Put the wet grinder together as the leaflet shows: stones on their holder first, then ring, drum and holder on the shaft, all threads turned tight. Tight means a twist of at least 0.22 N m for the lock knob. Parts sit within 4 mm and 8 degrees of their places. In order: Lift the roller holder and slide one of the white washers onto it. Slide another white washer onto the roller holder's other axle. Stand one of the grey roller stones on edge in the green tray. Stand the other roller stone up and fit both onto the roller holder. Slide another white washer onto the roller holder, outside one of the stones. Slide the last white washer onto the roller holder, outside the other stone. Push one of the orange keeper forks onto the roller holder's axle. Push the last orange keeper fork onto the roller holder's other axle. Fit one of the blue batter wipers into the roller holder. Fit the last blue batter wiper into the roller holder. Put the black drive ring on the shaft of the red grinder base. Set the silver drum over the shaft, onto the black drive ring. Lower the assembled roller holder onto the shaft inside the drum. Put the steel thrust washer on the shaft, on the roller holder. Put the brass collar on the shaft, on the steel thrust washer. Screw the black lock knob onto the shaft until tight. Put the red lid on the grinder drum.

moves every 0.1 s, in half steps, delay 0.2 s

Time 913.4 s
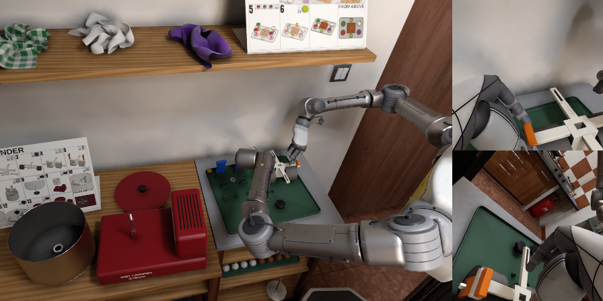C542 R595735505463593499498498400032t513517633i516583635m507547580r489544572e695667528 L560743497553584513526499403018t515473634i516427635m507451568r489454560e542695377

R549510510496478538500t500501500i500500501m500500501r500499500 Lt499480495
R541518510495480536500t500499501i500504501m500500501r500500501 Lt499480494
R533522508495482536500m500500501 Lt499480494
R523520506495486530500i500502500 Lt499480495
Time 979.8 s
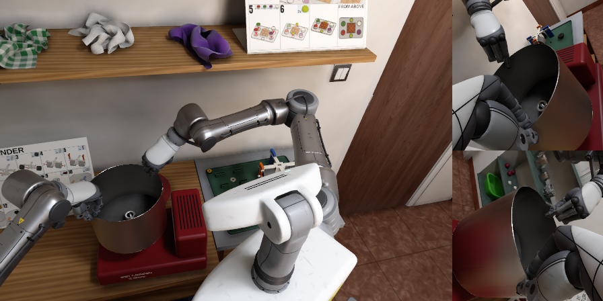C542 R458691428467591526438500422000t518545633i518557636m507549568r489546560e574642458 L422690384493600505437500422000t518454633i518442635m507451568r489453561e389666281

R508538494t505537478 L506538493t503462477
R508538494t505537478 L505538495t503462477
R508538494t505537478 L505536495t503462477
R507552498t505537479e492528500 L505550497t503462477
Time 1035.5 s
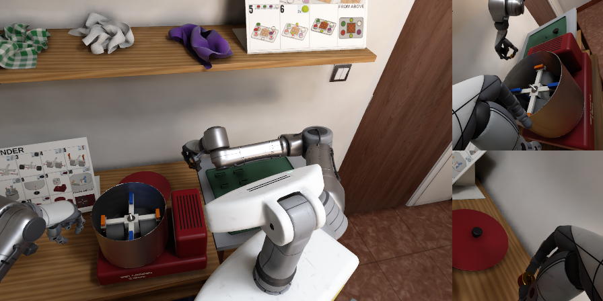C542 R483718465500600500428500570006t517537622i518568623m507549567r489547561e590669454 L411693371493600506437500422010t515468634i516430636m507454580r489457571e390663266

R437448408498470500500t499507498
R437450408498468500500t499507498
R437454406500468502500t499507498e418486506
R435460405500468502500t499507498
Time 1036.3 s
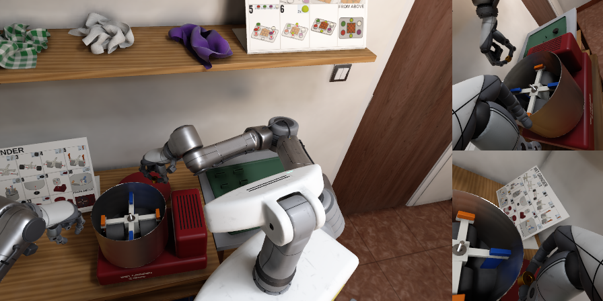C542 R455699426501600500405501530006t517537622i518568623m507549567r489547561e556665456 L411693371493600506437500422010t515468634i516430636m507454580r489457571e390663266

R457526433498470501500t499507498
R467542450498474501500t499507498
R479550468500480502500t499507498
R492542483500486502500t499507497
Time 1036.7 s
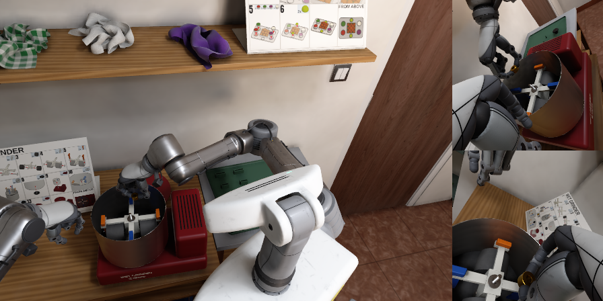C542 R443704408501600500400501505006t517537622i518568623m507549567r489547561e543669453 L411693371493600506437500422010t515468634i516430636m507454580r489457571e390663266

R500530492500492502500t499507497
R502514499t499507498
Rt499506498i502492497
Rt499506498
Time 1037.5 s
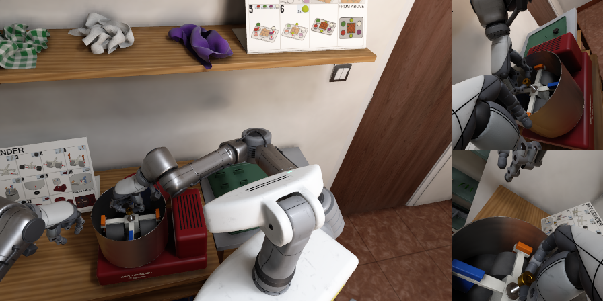C542 R441711406500600500400500498006t517536622i519568623m507549567r489547561e543674451 L411693371493600506437500422010t515468634i516430636m507454580r489457571e390663266

R506498501t499507498
Rt499507498
Rt499507498
Rt499507498
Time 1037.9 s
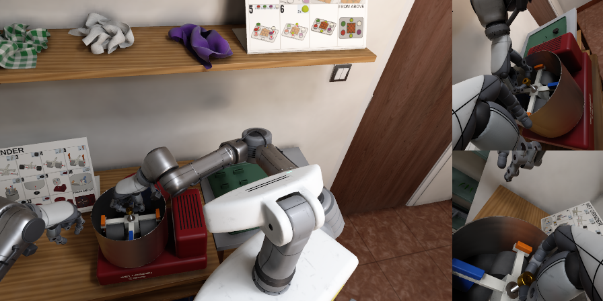C542 R442711406500600500400500498006t517536622i519568623m507549567r489547561e543674451 L411693371493600506437500422010t515468634i516430636m507454580r489457571e390663266

Rt499507498
R502500499t499507497
R502502499501500502500t499507497
R502504500503500505500t499507498
R504508501503500505500t499507498e506502501
R504510501503500503500t499507498e504502501
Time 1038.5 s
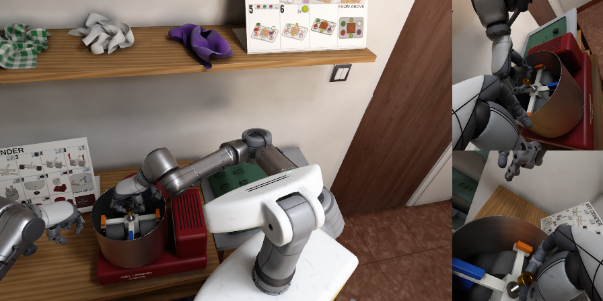C542 R441712406498600501400498498006t517536622i519568623m507549567r489547561e543675451 L411693371493600506437500422010t515468634i516430636m507454580r489457571e390663266

R502510500t499507498e500508498
R502508499t499507498
R502504499t499507498
Rt499507498
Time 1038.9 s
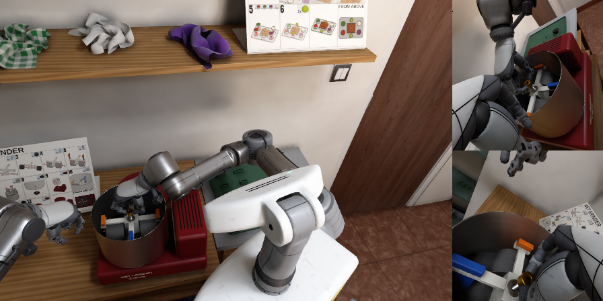C542 R441714407498600502400498498006t517536622i519568623m507549567r489547561e544676451 L411693371493600506437500422010t515468634i516430636m507454580r489457571e390663266

Rt499507498
Rt499507498
Rt499507498
Rt499507498
R504502501t499507498
R504506501t499507498
R502510499t499507498
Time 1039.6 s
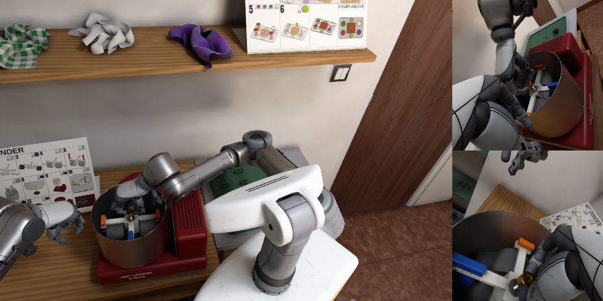C542 R441714407498600502400498498006t517536622i519568623m507549567r489547561e544677451 L411693371493600506437500422010t515468634i516430636m507454580r489457571e390663266

R502514499t499507498
R502518499t499507498
R504516501t499506498i500494498
R504510501t500503499i500497499
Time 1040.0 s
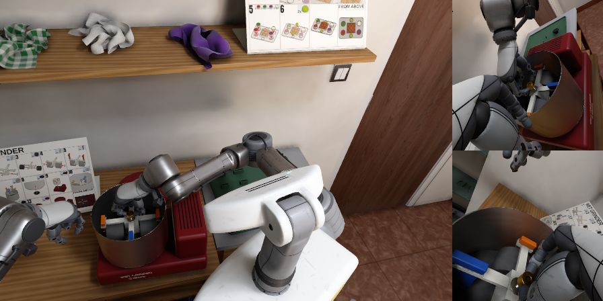C542 R441718407498600502400498498006t517536622i519568623m507549567r489547561e544679450 L411693371493600506437500422010t515468634i516430636m507454580r489457571e390663266

R502504499t500499500i501500500
R502502499i501500500
Rt500499500i500501500
Rt500499500
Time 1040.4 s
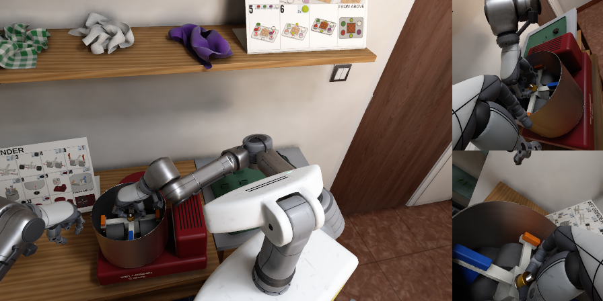C542 R441719407498600502400498498008t517535622i519569624m507549567r489547561e545680450 L411693371493600506437500422010t515468634i516430636m507454580r489457571e390663266

Rt500498500i500503500
Rt499493500i499506500m500499503r500499502
Rt499492500i499507500m500498507r500499505
Ri499504500m500498508r500499506
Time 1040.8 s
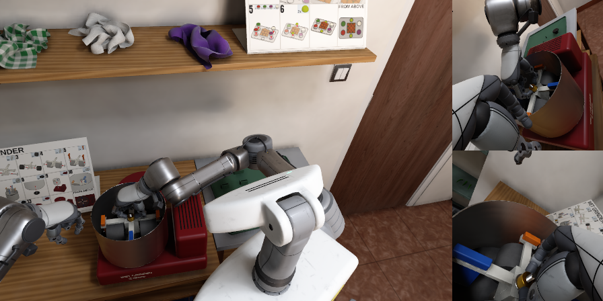C542 R441719407498600502400498498011t517533622i519571624m507549567r489547561e545680450 L411693371493600506437500422010t515468634i516430636m507454580r489457571e390663266

Ri499501500m500499508r500499506
R504492499m500500506r500499505
R504482499r500498504
R502462500r500499503
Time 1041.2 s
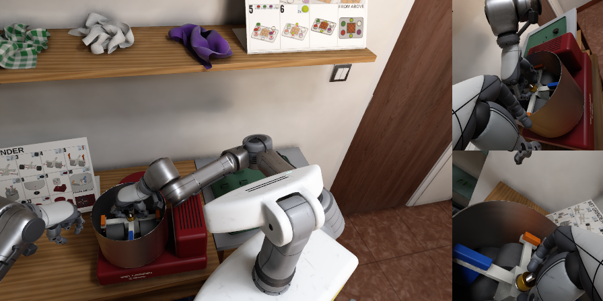C542 R441719407498600502400498498019t516526622i518576624m507547577r489545568e545680450 L411693371493600506437500422010t515468634i516430636m507454580r489457571e390663266

R502444500m500500501
R502432499
R502428499
R502442499
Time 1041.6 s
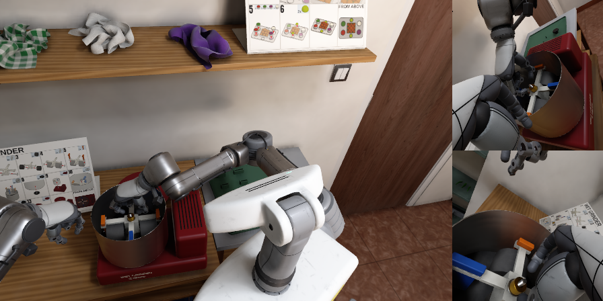C542 R441709407497600502400497498019t516526622i517576624m507547580r489544571e543673452 L411693371493600506437500422010t515468634i516430636m507454580r489457571e390663266

R504460501
R504478501
R502490499
hold
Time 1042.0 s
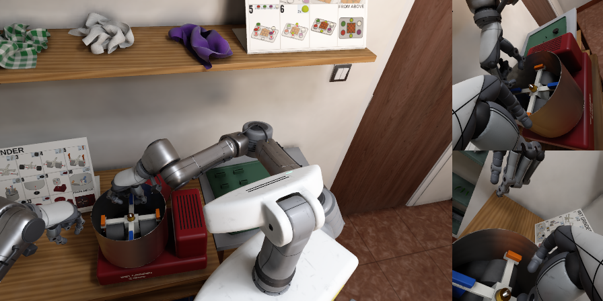C542 R442700407498600502400498498019t516526622i517576624m507547580r489544571e542667453 L411693371493600506437500422010t515468634i516430636m507454580r489457571e390663266

hold
hold
Rt499498502i499503503
Rt498490508i499513509
Rt495477512i498526511
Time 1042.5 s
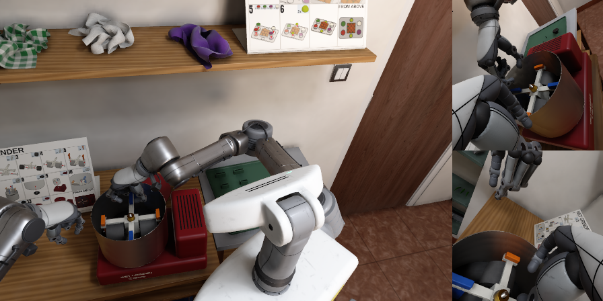C542 R441699407498600502400498498022t515525623i517578626m507547580r489544571e542667453 L411693371493600506437500422010t515468634i516430636m507454580r489457571e390663266

Rt494470509i500530507
Rt496475503i501519502
Rt498486498i501510499
Rt499494498
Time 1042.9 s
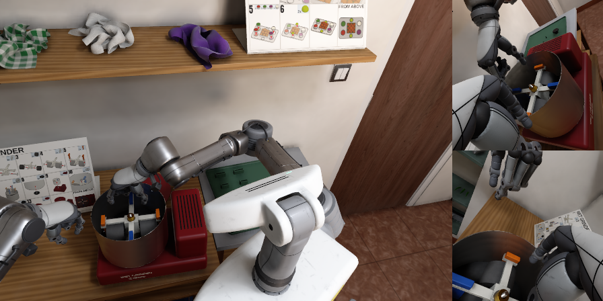C542 R441699407498600502400498498066t510496635i516609635m507547580r489544571e542667453 L411693371493600506437500422010t515468634i516430636m507454580r489457571e390663266

hold
R504498501t500501500i500496501
R510496502500496500500t501507501i500492501
R519490507500492500500t502510501i500489501
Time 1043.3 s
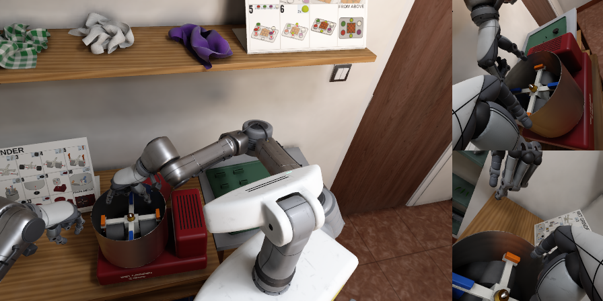C542 R442699407498600502400498497071t509491633i516610635m507547580r489544571e542667453 L411693371493600506437500422010t515468634i516430636m507454580r489457571e390663266

R539484516498486500500t502511500i500490500
R563480527496478499500t502511500i500490500
R584480536496474499500t502510500i500490500
R596484543495472497500t502511500i500489500e607460517
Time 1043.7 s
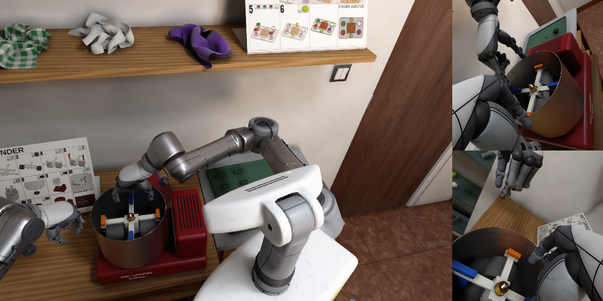C542 R451696411498600501401498485050t511505634i516596635m507547580r489544571e551664456 L411693371493600506437500422010t515468634i516430636m507454580r489457571e390663266

R602488545495472497500t501505500i500495500e613452510
R602494545495472497500t501504500i500496500e613456502
R600500544495474497500i500497500e611468493
R601504542495476497500t500499500i500499500e600472486
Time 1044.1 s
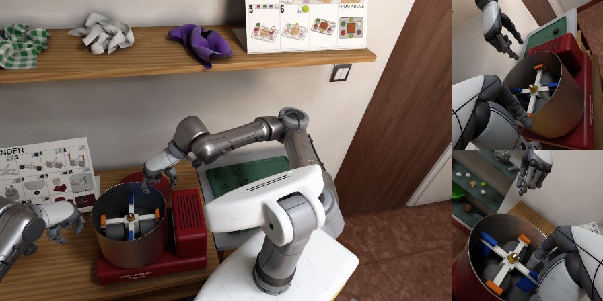C542 R469695419499600498405499467039t512512634i516588635m507547580r489544571e576655458 L411693371493600506437500422010t515468634i516430636m507454580r489457571e390663266

R601510542497478497500t500502500e598470482
R599516542497480497500t500502500i500496500
R597518541497482497500t500498500i499500500
R597524539497482497500t500501500i500501500
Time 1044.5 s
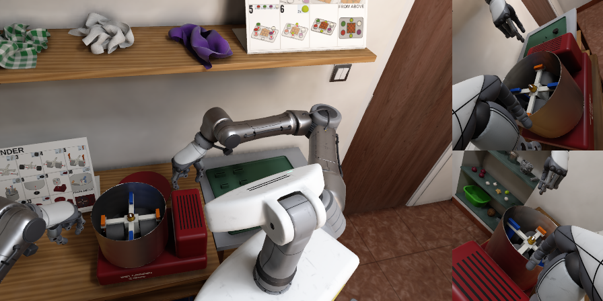C542 R490697428501600496412499452036t513514634i516586635m507547580r489544571e598648454 L411693371493600506437500422010t515468634i516430636m507454580r489457571e390663266

R597526539499482498500i500502500
R595530539499484498500
R595534539499486498500
R596538537499488498500
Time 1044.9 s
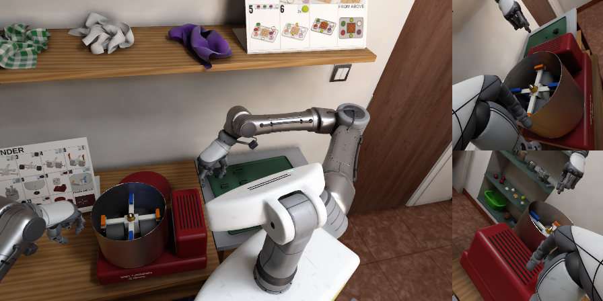C542 R513704438502600495420498441036t513515634i516587635m507547580r489544571e615642446 L411693371493600506437500422010t515468634i516430636m507454580r489457571e390663266

R595542539500490498500
R595548539500490498500
R596552537500490498500
R594556534500492498500
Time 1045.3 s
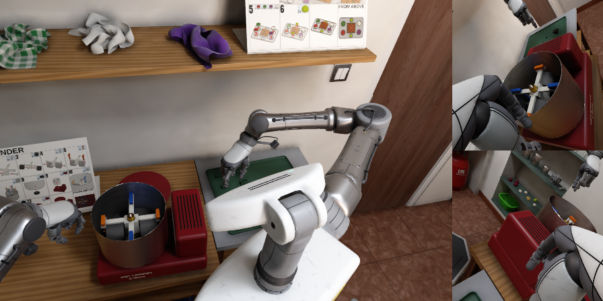C542 R533713446502600495425498434036t513515634i516587635m507547580r489544571e625636439 L411693371493600506437500422010t515468634i516430636m507454580r489457571e390663266

R592560534502494499500
R591564533502496500500
R587566532502498500500
R585570530504500501500
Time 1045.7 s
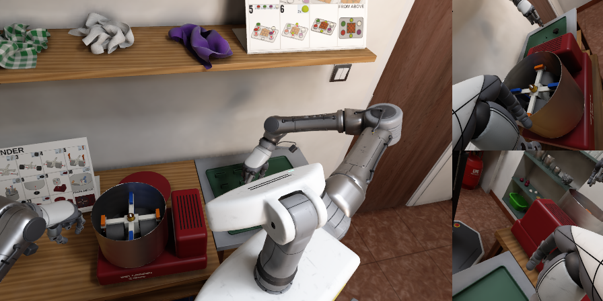C542 R551725453501600496427498432036t513515634i516587635m507547580r489544571e630634435 L411693372493600506437500422010t515468634i516430636m507454580r489457571e390663266

R583576530e502516500
R579580529504502499500e501526502
R570578524504504499500
R563576518504506501500
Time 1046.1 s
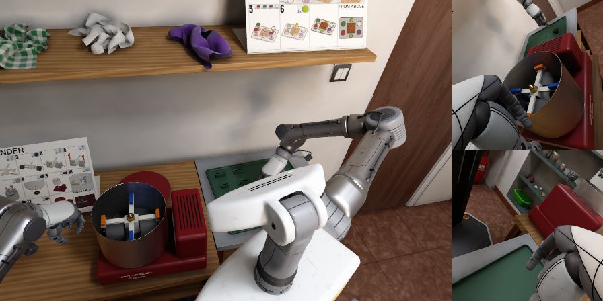C542 R568742460500600497427498432036t513515634i516587635m507547580r489544571e632637434 L411693372493600506437500422010t515468634i516430636m507454580r489457571e390663266

R546560514504506501500
R527540507502504499500
R512520501502502499500
hold
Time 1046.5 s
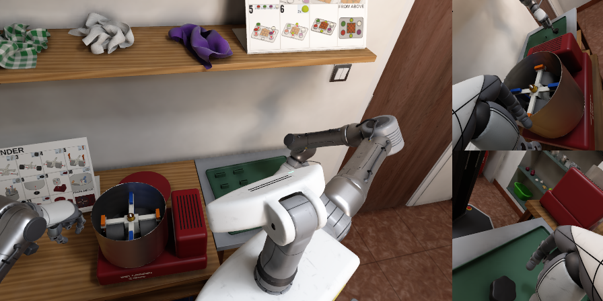C542 R579755464499600498424499435036t513515634i516587635m507547580r489544571e633644434 L411693372493600506437500422010t515468634i516430636m507454580r489457571e390663266

hold
R500496498
hold
R500500498
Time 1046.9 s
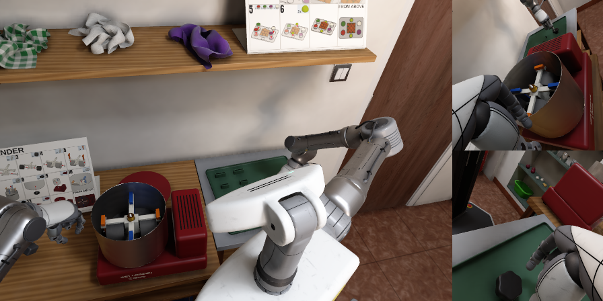C542 R579756464500600499424499435036t513515634i516587635m507547580r489544571e633645434 L411693372493600506437500422010t515468634i516430636m507454580r489457571e390663266

R501504494
R504510491
R507516489i500499500
R509518488t500503500i500496500
R507520487t501504500i500495500
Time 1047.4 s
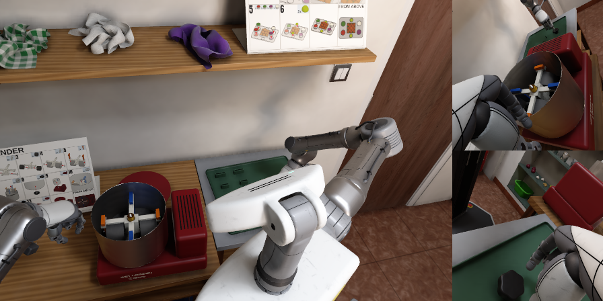C542 R580758463500600499424499435036t513515634i516587635m507547580r489544571e633646434 L411693372493600506437500422010t515468634i516430636m507454580r489457571e390663266

R505516489i500495500
R504510493t500503500i500495500
R503504495t500502500i500495500
Rt500503500i500495500
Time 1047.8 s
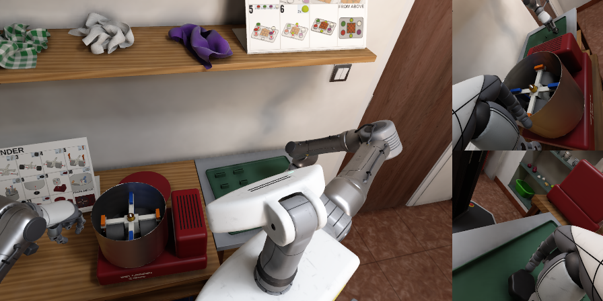C542 R581762461500600499424499435029t513519634i516581636m507547580r489544571e633648434 L411693372493600506437500422010t515468634i516430636m507454580r489457571e390663266

Rt501503500i500495500
Rt501504500i500494500
Ri500499500
Ri500495499
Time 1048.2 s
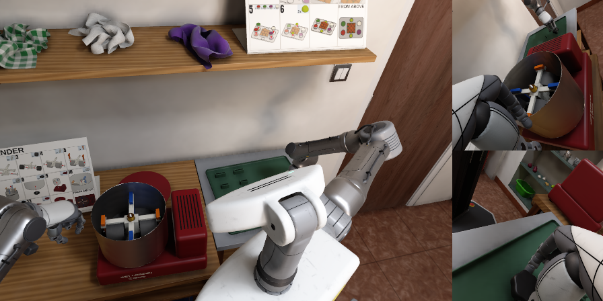C542 R582763461500600499424499435024t514521634i516576636m507547580r489544571e633648434 L411693372493600506437500422010t515468634i516430636m507454580r489457571e390663266

Rt500508499i501490498m500500497r500500497
R497496495t501514497i502485496
Rt501514497m500500496r500500497
Rt501516497i502485496m500500497r500500497
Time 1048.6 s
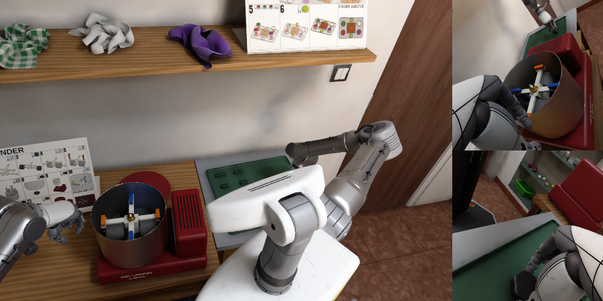C542 R581763461500600499424499435022t514522634i517574635m507547577r489544569e633648434 L411693372493600506437500422010t515468634i516430636m507454580r489457571e390663266

Rt501516497m500500497r500500497
R500498498t501516497m500500497r500500497
Rt501516497m500500497r500501497
R499494498t501516497m500500497r500501497
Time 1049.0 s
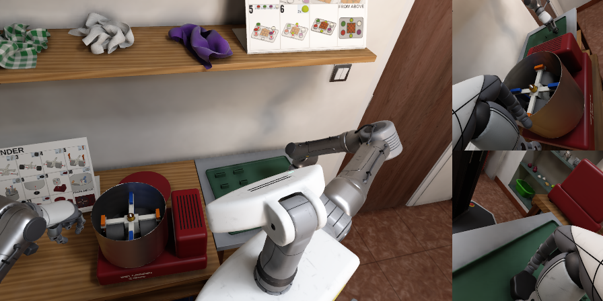C542 R581763461500600499424499435022t514522634i517574635m507547573r489544565e633648434 L411693372493600506437500422010t515468634i516430636m507454580r489457571e390663266

R497488495t501516497m500500497r500501497
R493474494502498499500t501516497m500500497r500501497
R486456490502494499500t501516497m500501497
R467434485500490500500t501516497r500501499
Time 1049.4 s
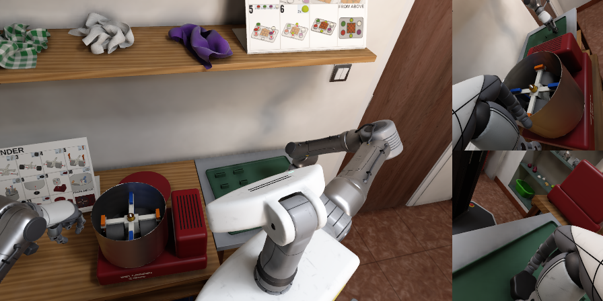C542 R580759460500600500425500434022t514522634i517574635m507547570r489545561e633646434 L411693372493600506437500422010t515468634i516430636m507454580r489457571e390663266

R448416478500486500500t501516497m500501499r500501499
R433408471500484500500t501516497m500501499
R424408466498484500500t501516497
R416410464498484501500t501516497
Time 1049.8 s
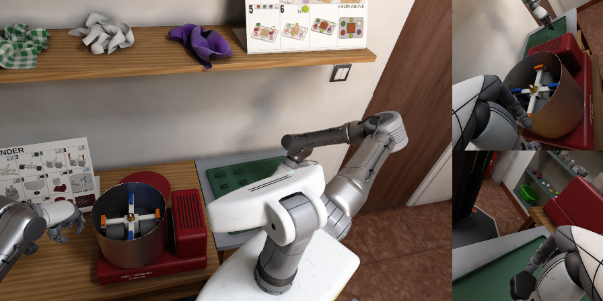C542 R570744456500600501431501428023t514522634i517574635m507548568r489546560e633636433 L411693372493600506437500422010t515468634i516430636m507454580r489457571e390663266

R414414464500484502500t501516497
R412418463498484501500t501516497
R409420462498484501500t501516497e473516526
R407424460500484500500t501516497
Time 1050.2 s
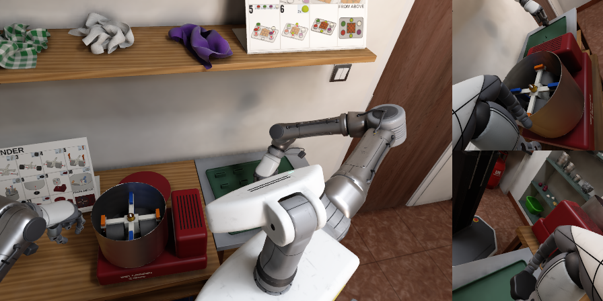C542 R552726449500600500440500420023t514522634i517574635m507549567r489546560e630634435 L411693372493600506437500422010t515468634i516430636m507454580r489457571e390663266

R403430459500484500500t501516497
R401434458498484501500t501516497
R399438458498484501500t501516497
R398444455500484502500t501516497e412544552
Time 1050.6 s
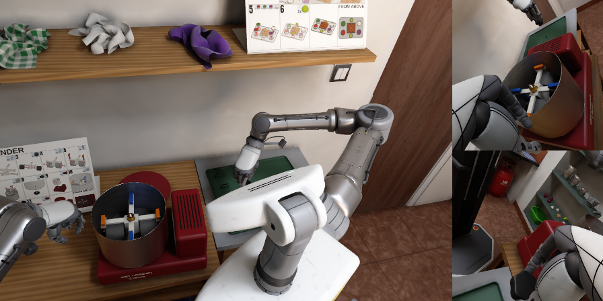C542 R531710441501600500450501413023t514522634i517574635m507549567r489546560e622640442 L411693371493600506437500422010t515468634i516430636m507454580r489457571e390663266

R396448455500484502500t501516497
R392454454500482500500t501516497
R390460453500482500500t501516497
R390468453500482502500t501516497
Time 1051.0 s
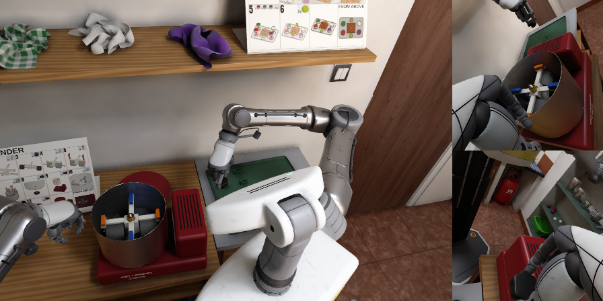C542 R505698431501600500463501407023t514522634i517574635m507549567r489546560e601649453 L411693372493600506437500422010t515468634i516430636m507454580r489457571e390664266

R390476453500482502500t501516497e364522523
R390484453500482502500t501516497
R388490453500482502500t501516497
R387500450500482502500t501516497
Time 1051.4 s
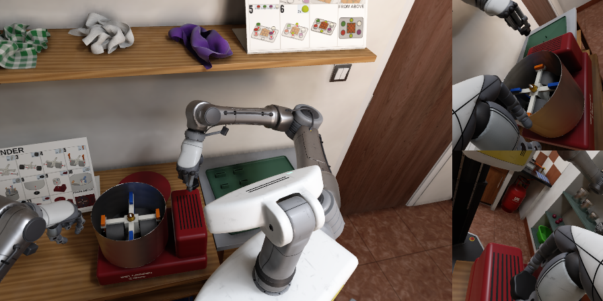C542 R481694421501600500476500403023t514522634i517574635m507549567r489546560e572654458 L411693371493600506437500422010t515468634i516430636m507454580r489457571e390663266

R388510453501480502500t501516497
R392520454501480502500t501516497e369512471
R397528457501480504500t501516497
R407534462499480504500t501516497
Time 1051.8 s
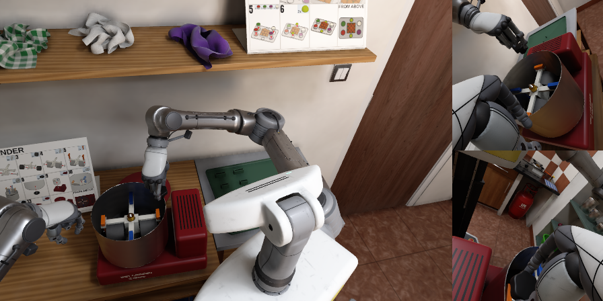C542 R456697411501600500491500400023t514522634i517574635m507549567r489546560e542658454 L411693371493600506437500422010t515468634i516430636m507454580r489457571e390663266

R425536471500480502500t501516497
R452530479501484502500t501516497
R476520490501490504500t501516497
R492510498t501516497
